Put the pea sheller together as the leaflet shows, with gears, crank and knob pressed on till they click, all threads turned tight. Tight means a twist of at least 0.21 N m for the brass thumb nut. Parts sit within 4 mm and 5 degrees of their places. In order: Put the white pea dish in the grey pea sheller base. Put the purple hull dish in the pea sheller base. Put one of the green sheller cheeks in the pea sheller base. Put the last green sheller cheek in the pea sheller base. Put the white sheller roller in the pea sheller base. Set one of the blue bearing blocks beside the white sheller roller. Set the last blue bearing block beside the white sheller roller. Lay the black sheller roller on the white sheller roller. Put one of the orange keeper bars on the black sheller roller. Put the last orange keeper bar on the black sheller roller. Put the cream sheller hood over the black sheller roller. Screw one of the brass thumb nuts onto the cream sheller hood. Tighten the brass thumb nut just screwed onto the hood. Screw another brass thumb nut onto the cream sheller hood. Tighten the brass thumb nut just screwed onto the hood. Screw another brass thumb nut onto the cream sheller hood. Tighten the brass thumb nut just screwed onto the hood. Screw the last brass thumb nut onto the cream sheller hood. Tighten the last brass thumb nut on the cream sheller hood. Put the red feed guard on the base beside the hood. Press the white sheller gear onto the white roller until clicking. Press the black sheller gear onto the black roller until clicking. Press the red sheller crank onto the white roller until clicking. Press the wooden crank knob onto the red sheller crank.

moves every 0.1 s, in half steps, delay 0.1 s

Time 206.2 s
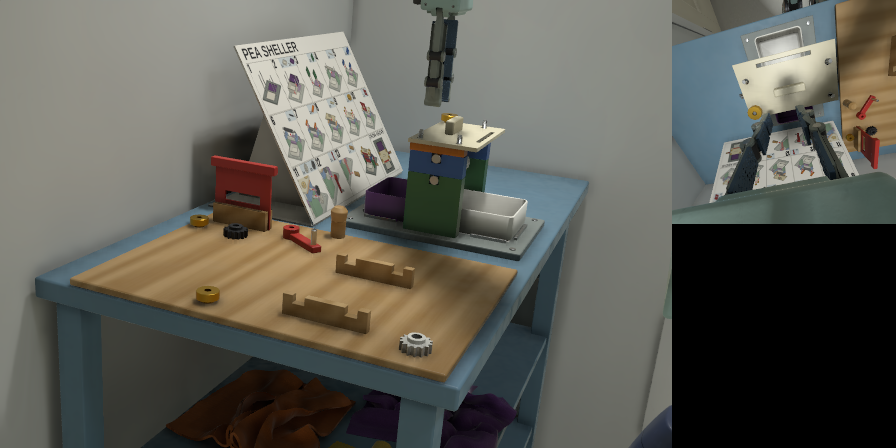C518 R541548565499600500471500404044e578451488

R448474415499444501500
R456476424499452501500
R461478433499458499500
R467482446499466499500
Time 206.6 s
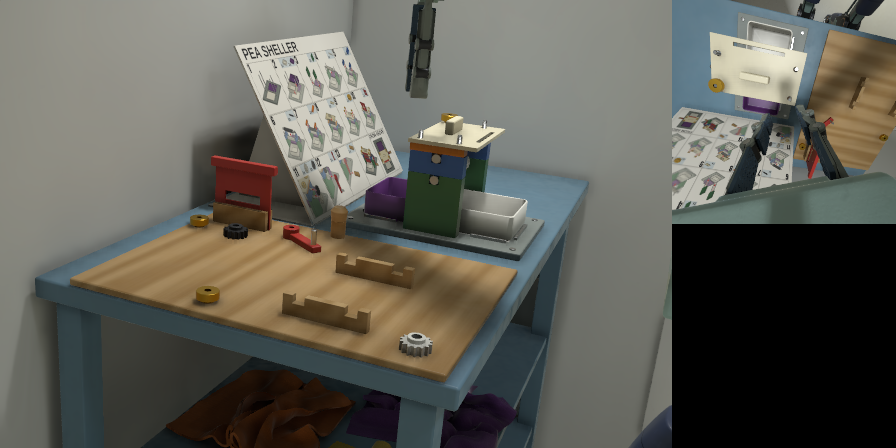C518 R532543549499600500507500400044e582447482

R473486457499472501500
R484492474499482501500
R491496484499490501500
hold
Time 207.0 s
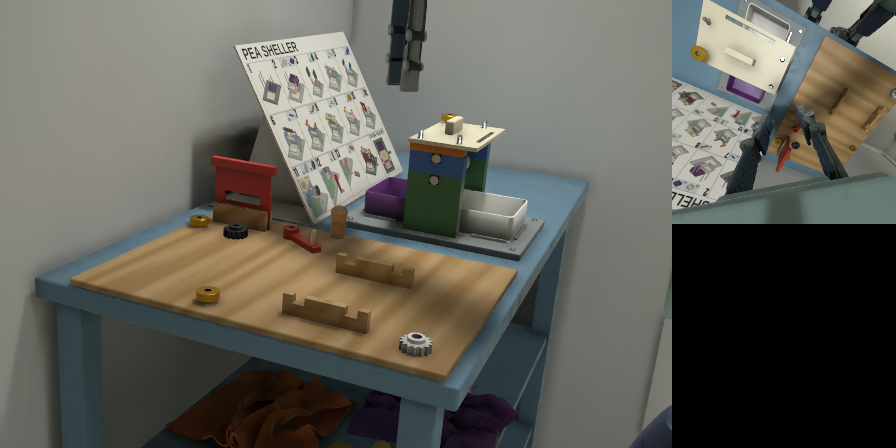C518 R526540539499600500529500404044e584445478

R499498499500498500500
hold
hold
hold
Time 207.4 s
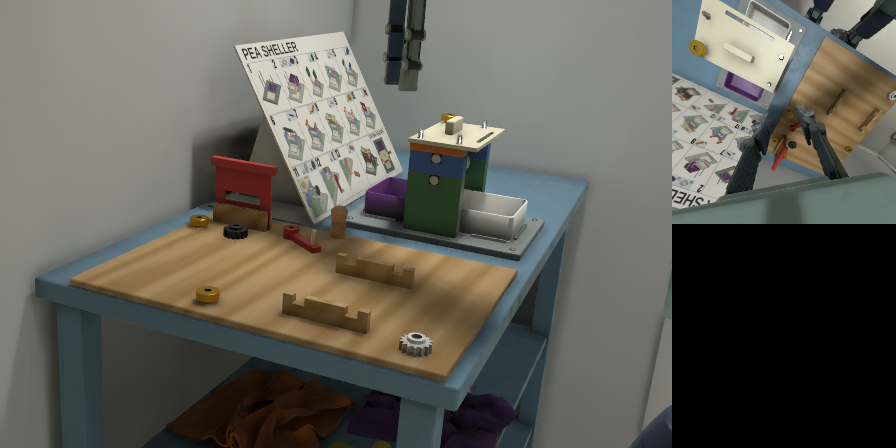C518 R526540538499600500530500405044e584445478

R500500500
R500502500
hold
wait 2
R489504499500496500500
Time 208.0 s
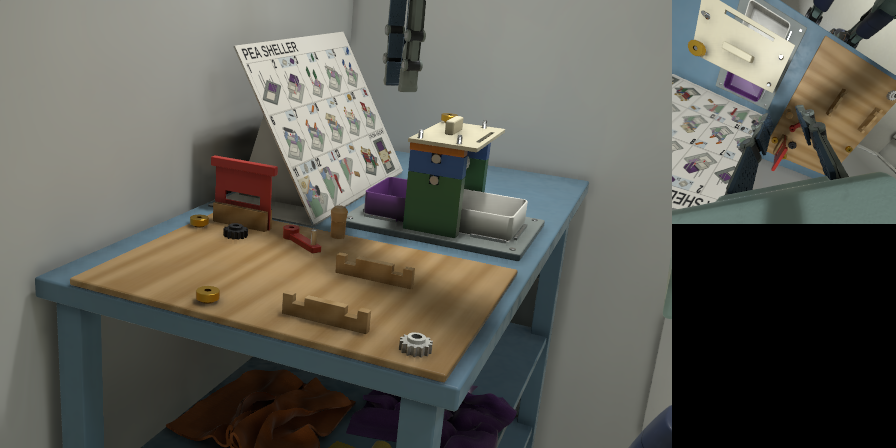C518 R526540538499600500530500405044e584445478

R475510499501490499500
R449520497503482497500
R428528495506472497500
R410536492506464497500
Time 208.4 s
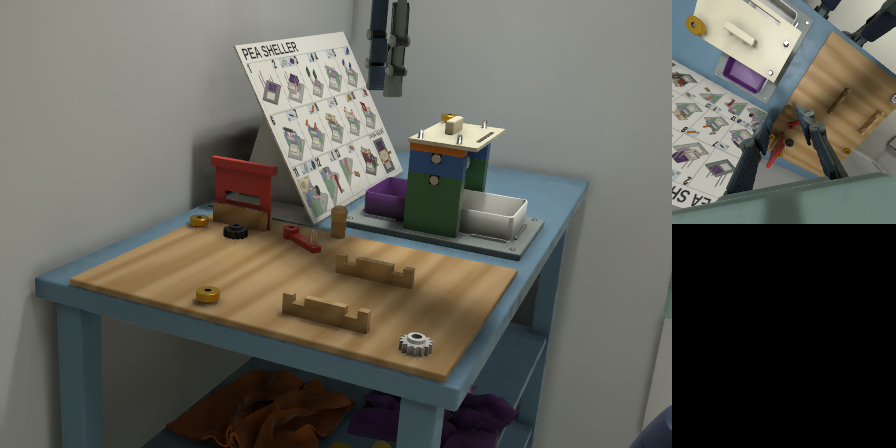C518 R518543538500600501540501408044e580448479

R403538493506462497500
R395540494507460496500
R393542491507458496500
R396540492507460496500
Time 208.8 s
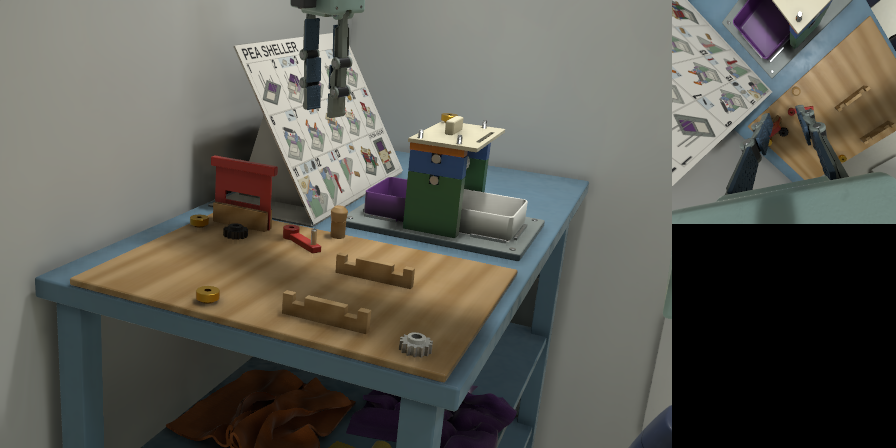C518 R493552536503600507568503427044e560461482

R397540493507460496500
R395540494507460496500
R398542495506460495500
R411546494506466495500
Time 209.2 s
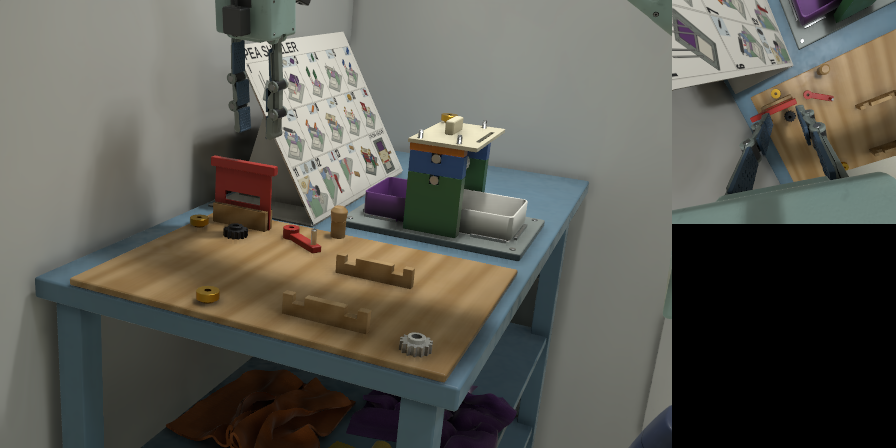C518 R471561535505599513587502451044e545482486

R422552494504470496500
R439556495504476496500
R459558499504484499500
R470560497501488501500
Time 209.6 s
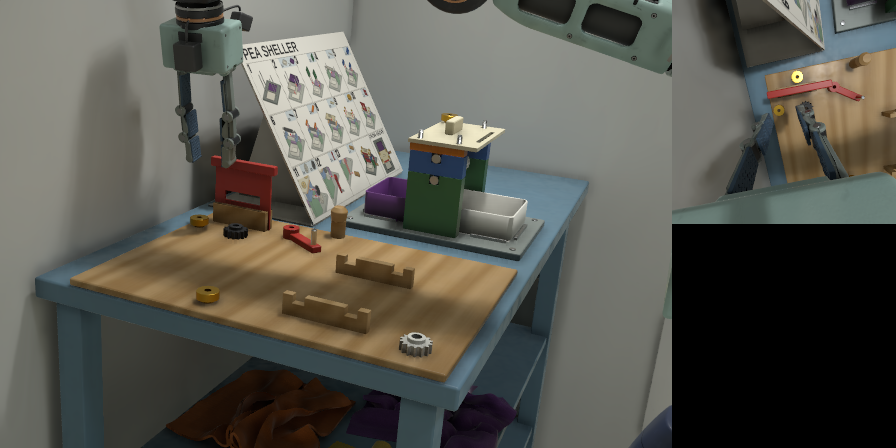C518 R458572534506598517594500466044e537502490

R480556499
R490554501500498500500
R496540501
R499522501
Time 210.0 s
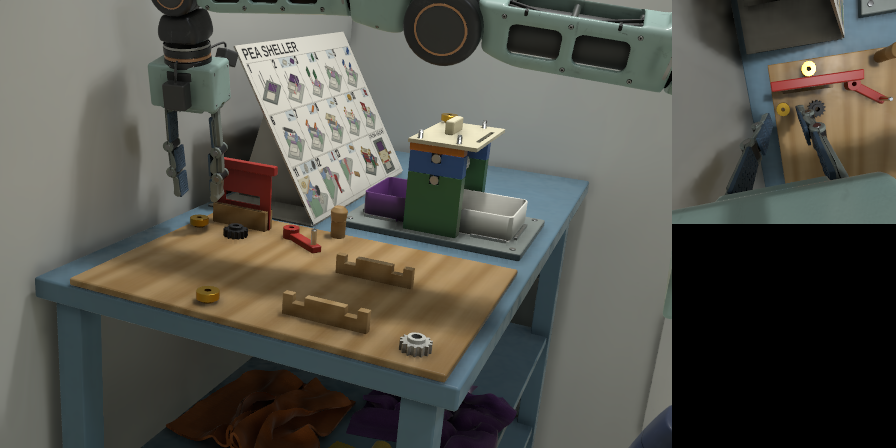C518 R455585534506598517595500470044e534519492

R499508501
hold
hold
hold
hold
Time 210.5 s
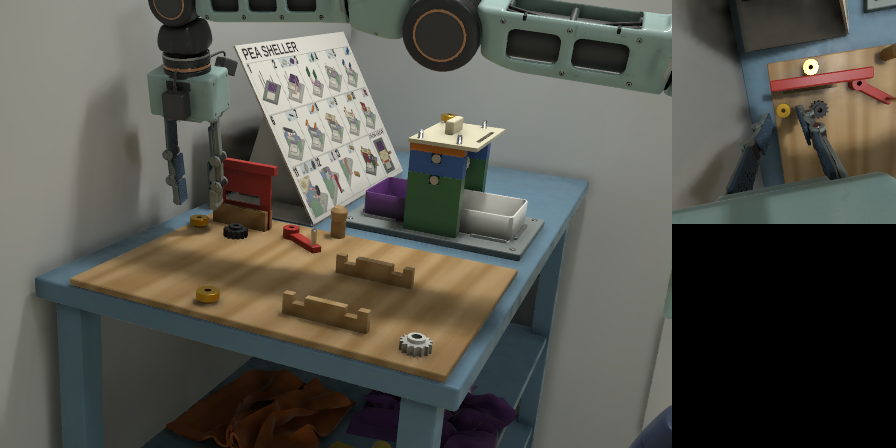C518 R455586534505598517595500470044e534519492

R499508501500498500500
R498518504
R500528506
R501534507
R500528506e502500496
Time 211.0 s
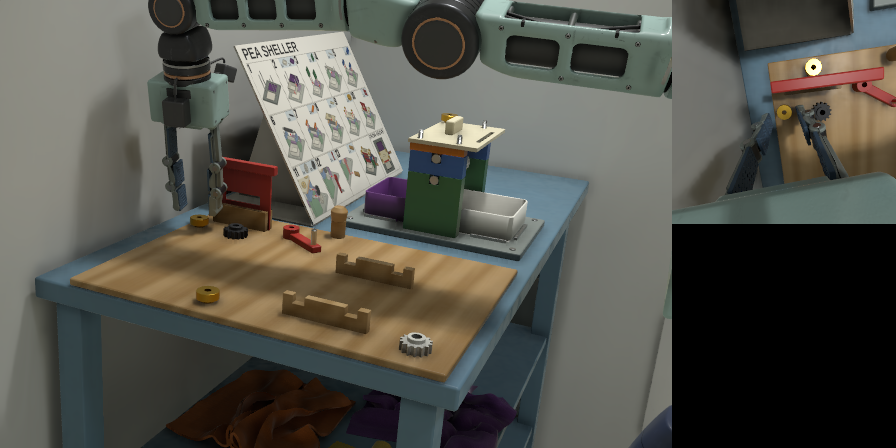C518 R455590535505598517596500471044e534523493

R500518503
R500506500
hold
hold
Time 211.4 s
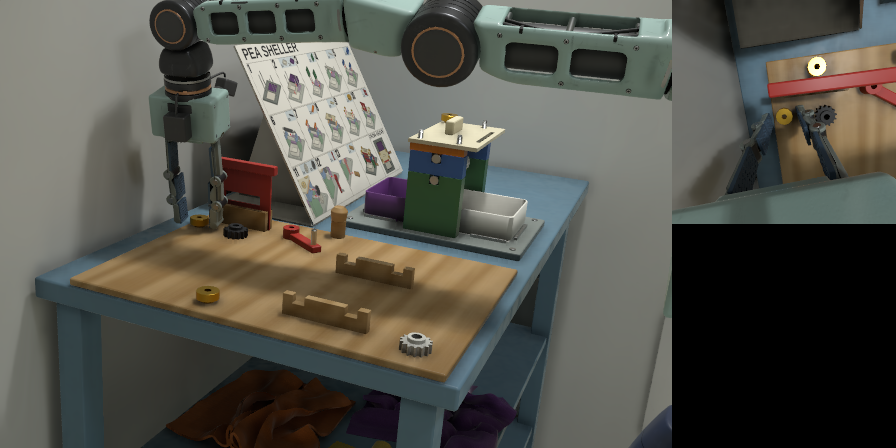C518 R455594535505598517596500471044e534524493

R500500500501500501460
R500500500500500500460
R500498500500500500460
hold
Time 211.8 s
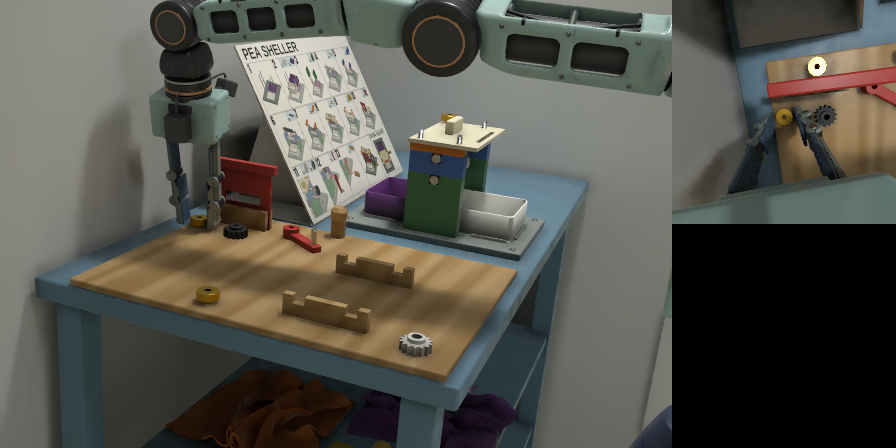C518 R455594535505598517596501471027e534522493

hold
hold
hold
hold
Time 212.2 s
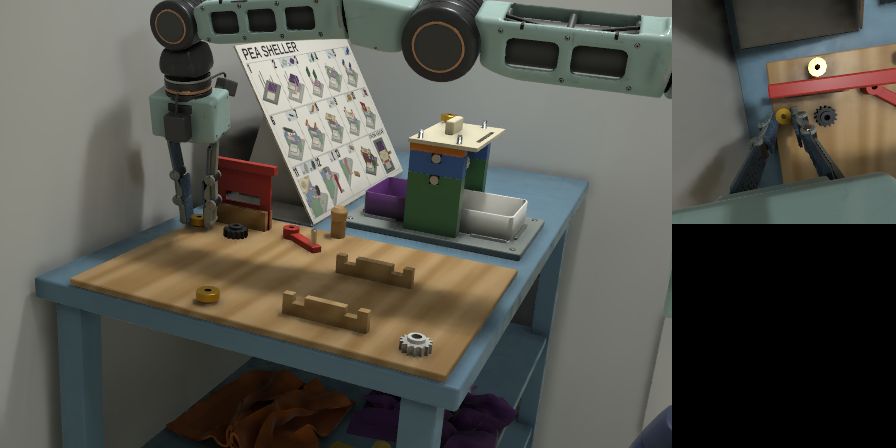C518 R455594536505598517596501471025e534522493

R499488499
R499470499
R500440500e504490504
R506418500e505476509
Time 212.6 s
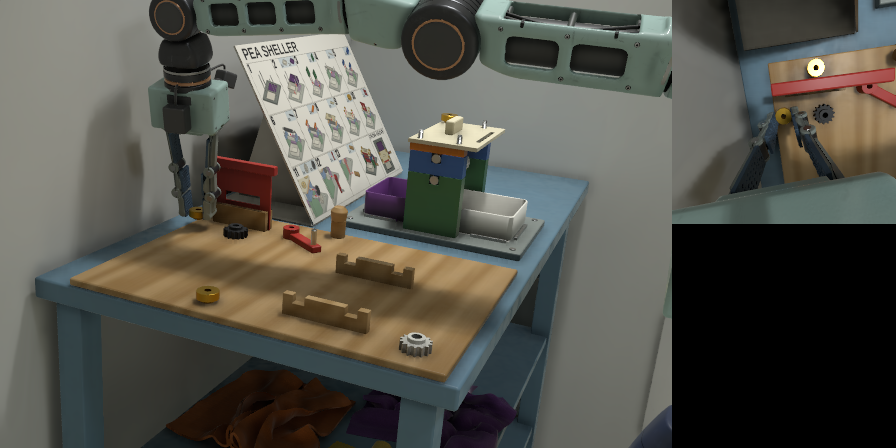C518 R455587535504598518596501471025e534521493

R512402505499492499500e509432498
R523398511497484497500e516394488
R537424515496478498500e526374484
R546454518495472497500
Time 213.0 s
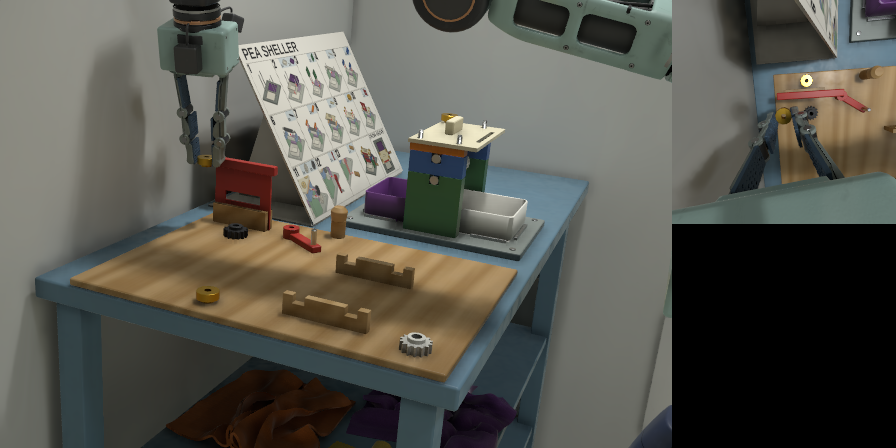C518 R460567537503599516598500482025e538500492

R551468518496470496500
R565472525495460497500
R586476533492444497500
R601478538490436495500
